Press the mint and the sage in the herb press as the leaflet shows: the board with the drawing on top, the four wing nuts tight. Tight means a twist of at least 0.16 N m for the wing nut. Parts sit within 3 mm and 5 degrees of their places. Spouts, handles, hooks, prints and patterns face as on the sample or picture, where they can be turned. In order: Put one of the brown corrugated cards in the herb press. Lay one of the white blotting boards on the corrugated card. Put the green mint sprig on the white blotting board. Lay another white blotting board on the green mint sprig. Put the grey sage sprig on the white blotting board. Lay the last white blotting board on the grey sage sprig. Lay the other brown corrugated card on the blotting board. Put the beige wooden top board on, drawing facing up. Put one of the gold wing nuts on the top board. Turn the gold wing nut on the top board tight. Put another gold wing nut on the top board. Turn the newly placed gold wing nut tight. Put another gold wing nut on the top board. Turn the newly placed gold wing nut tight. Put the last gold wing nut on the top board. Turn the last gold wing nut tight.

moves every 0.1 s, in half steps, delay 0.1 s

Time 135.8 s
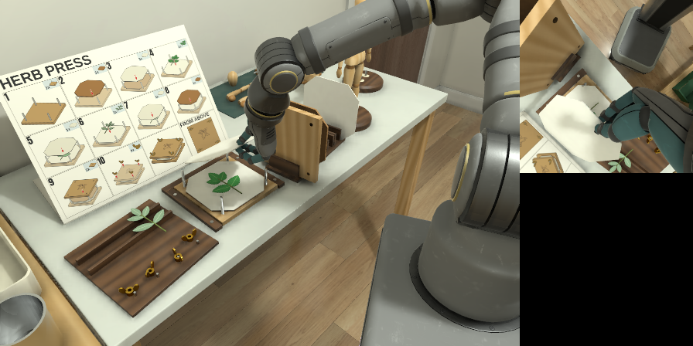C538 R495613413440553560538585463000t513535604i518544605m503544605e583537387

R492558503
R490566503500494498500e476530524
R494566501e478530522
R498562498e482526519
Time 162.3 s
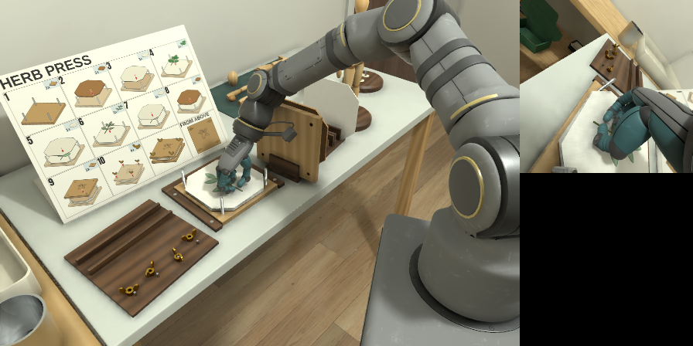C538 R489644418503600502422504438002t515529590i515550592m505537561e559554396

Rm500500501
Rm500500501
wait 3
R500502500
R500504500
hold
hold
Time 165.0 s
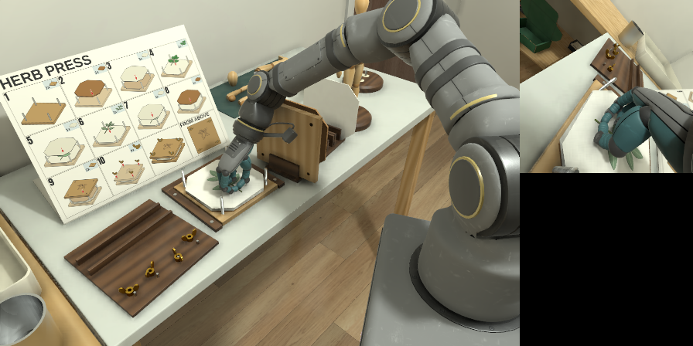C538 R489644418503600502422504438000t515532590i516543592m505537557e559554396

Rt500499500i500501500
Rt500499500
Rt500497500i500502500
Rt500493501i499509500m500500502
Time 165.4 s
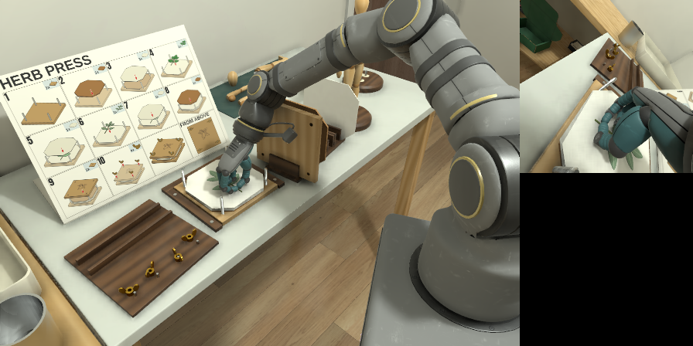C538 R489644418503600502422504438000t515531590i516544592m505537557e559554396

Rt500495500m500500503
Rm500500504
hold
hold
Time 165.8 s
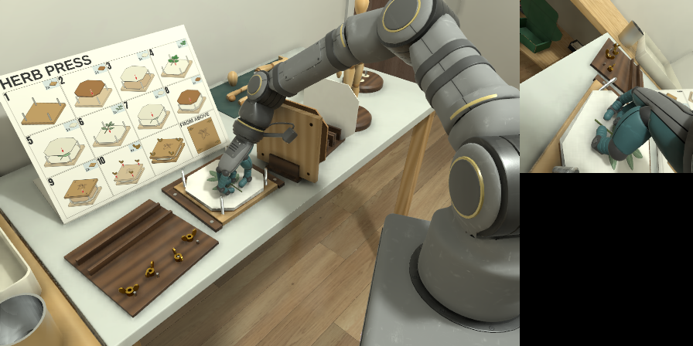C538 R489644418503600502422504438006t515526590i515552592m505537560e559554396

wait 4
R500498500
R500490500
R500480500
R498466500
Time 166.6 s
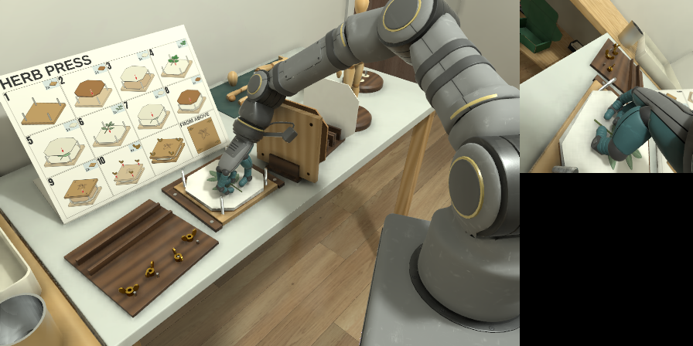C538 R489644418503600502422504438006t515526590i515553592m505537562e559554396

R498454500
R500440500
R500430500
R500428500
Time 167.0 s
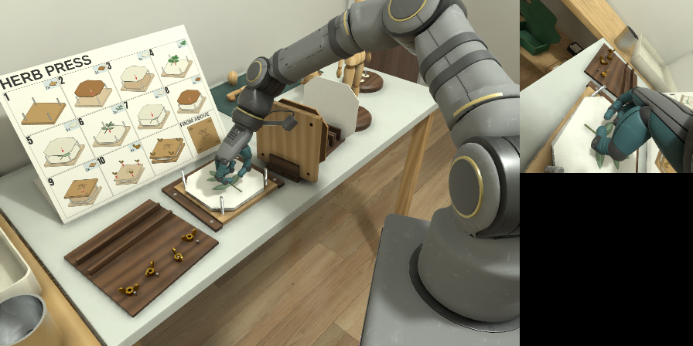C538 R489636418503600502422504438006t515526590i515553592m505537562e560550395

R500434500
R500450500
R500464500
hold
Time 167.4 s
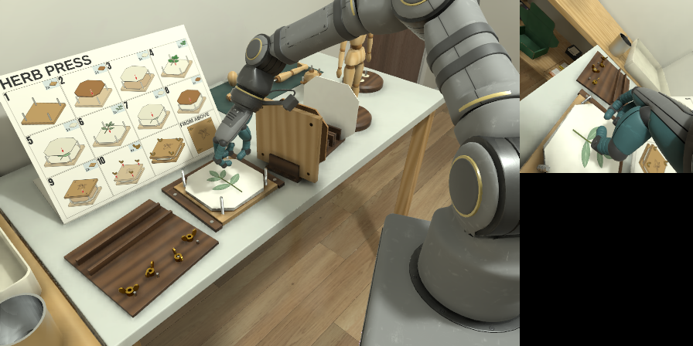C538 R489626418503600502422504438006t515526590i515553592m505537562e561544392

R500490500
hold
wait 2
Ri499500500
Rt500498504i499504505m500500504
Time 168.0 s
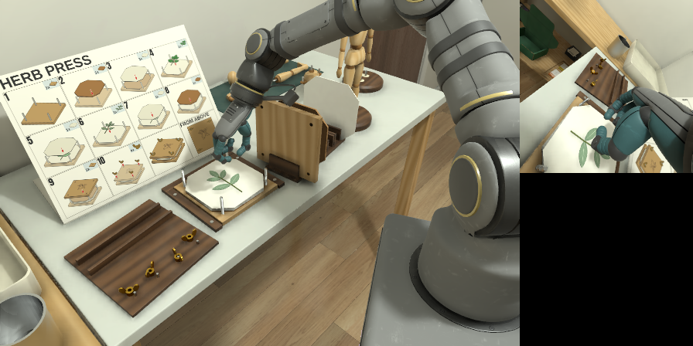C538 R490624418503600502422504438006t515526590i515553592m505537562e561542391

Rt500488511i499515512m499501518
Rt500477514i500527513m498518536
Rt499470509i502530506m498546537
Rt499476503i504520500m499546524
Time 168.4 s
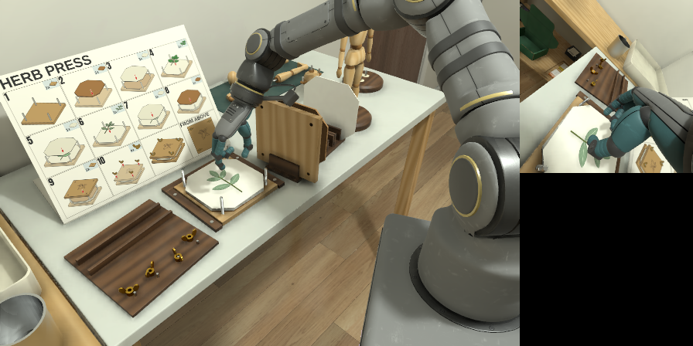C538 R490624418503600502422504438037t515510603i514575606m504544590e561542391

Rt498486499m500534508
Rt499494498i502503499m500517500
hold
hold
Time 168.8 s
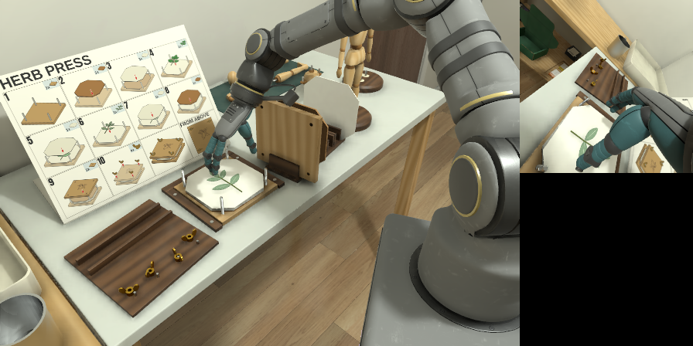C538 R490624418503600502422504438080t513491604i518588604m503588606e561542391

Rt500499500
hold
hold
hold
hold
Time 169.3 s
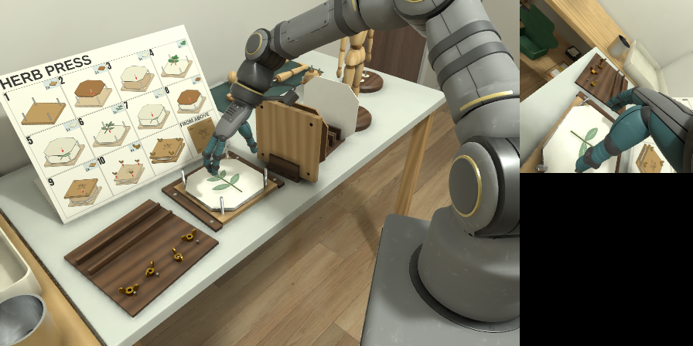C538 R490624418503600502422504438080t513489603i518589604m503590605e561542391

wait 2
R502494502500508500500t500509501i500490501m500495500
R504486504500516502500t500515501i500485501m500489500
R511470509500534502500t500515501i500485501m500488500
R517454515498552504500t500512500i500486500m500488500
R524438522498570504500t499512500i500487500m500488500
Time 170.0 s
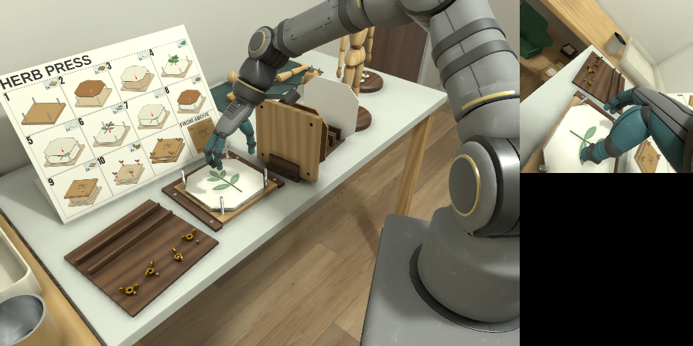C538 R490623418503600502417503444062t513502605i518575605m503580605e563540390

R530428527498582506500t499513500i500488500m500488500
R537428533498590506500t500512500i500488500m500488500
R543432538498594506500t500510500i500489500m500488500
R549440542498596506500t500510500i500495500m500488500
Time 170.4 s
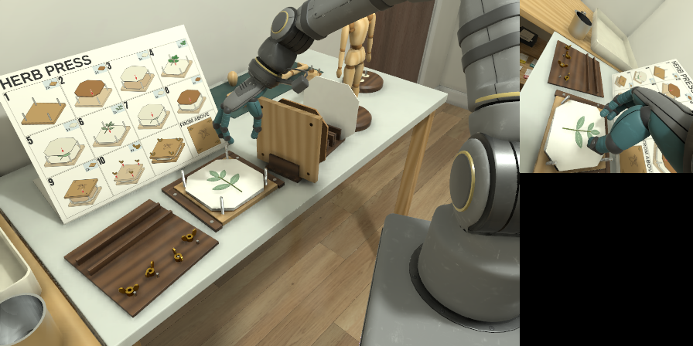C538 R495612422501600500401501483033t512516605i518560605m503566605e570529382

R552448547498596506500t500503500i500496500m500493500
R558458551498596506500t500504500m500495500
R564468555498596506500t500502499i500497500m500499500
R569476562497596508500t501507498i500495499m500498499
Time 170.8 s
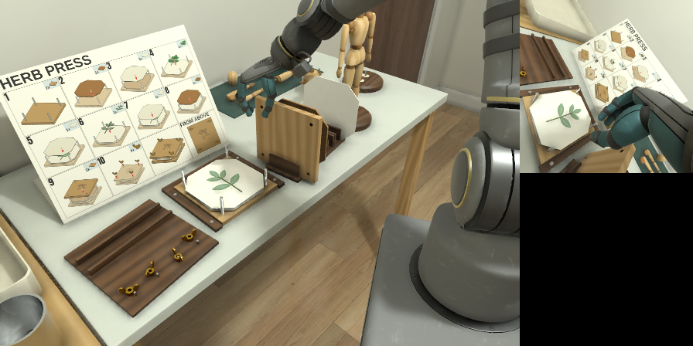C538 R503603429497600499407498537017t512524605i518553605m503555605e572519369

R575484566497594508500t500502500i500499500m500499500
R581488569495594510500t500504499i500498499m500498499
R584492571495594510500t500498501i500502501m500499501
R588494574495596510500m500499500
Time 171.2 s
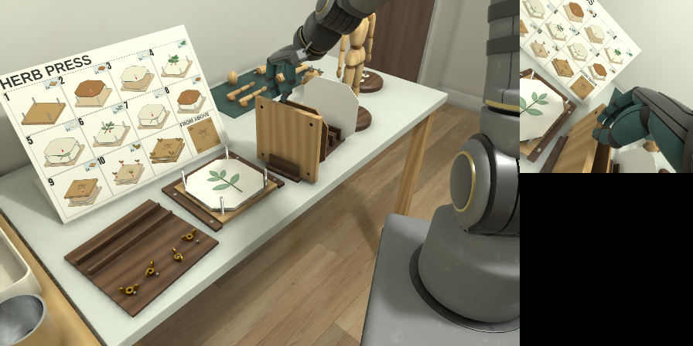C538 R515600440492600499439496579011t513528604i518550605m503553605e568514362

R590496574495596510500
R592498576495596510500t500499500i500501500
R594500578495596510500
R594502576498596506500
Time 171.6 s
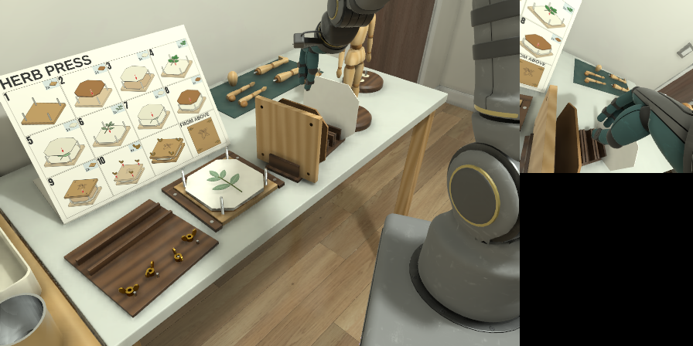C538 R529599452486599501488497599013t513526605i518552606m503552605e560515360

R590500574498592504500
R579500565500582502500
R566500556500570500500
R547502540500554500500
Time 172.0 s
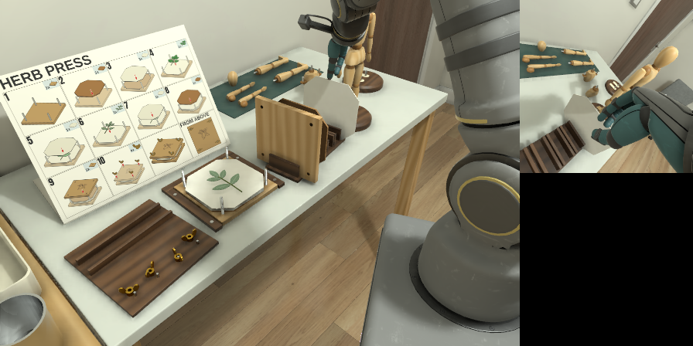C538 R544600464484598507539500592013t513526604i518552606m503552605e549520365

R530500527500536498500
R515500513500520498500
R507500507
hold
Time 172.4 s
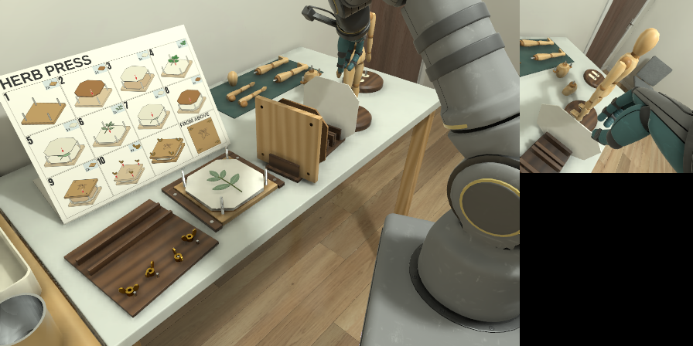C538 R550600469486598511560500580013t513526604i518552606m503552605e543525369

hold
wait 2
R500504500
R500510500
R500520500
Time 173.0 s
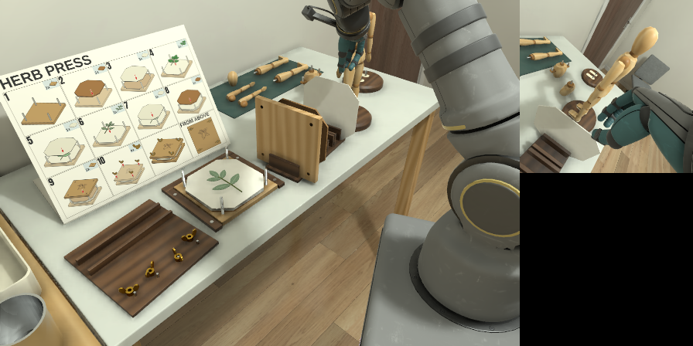C538 R550600469487598511562500579013t513526604i518552606m503552605e543525369

R500530500
R500540500
R500546500
R500544500
